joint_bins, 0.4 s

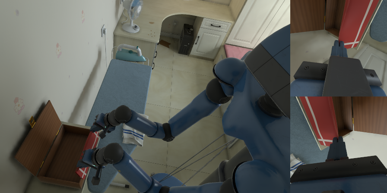R joints -17 21 114 -11 -97 103, 618 -98 1154, 63 -1 -77, 77 -2 63, 2. L joints -18 21 113 -11 -96 -78, 621 85 1154, 64 -1 -77, -77 1 -64, 2. Torso joints 791. Base. Camera 419 403 2036, -3 -66 -75, -98 -11 14

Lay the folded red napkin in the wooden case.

145 177 39 143 143 121 0 137 181 33 140 146 127 6 128 128 128 128
